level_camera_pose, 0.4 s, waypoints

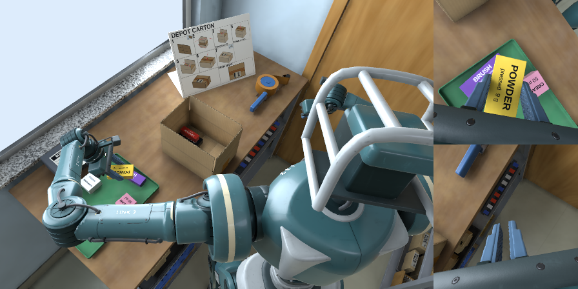R 415 818 719, -4 92 39, 99 -2 14, 12. L -259 905 492, 44 90 4, 9 0 -100, 45. Base. Camera 1038, 7 82 57, 100 -9 0
R604704430496592539599498514012 L435726373544590504509500400045 B500500500

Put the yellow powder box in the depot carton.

L463705386543590491480500402038
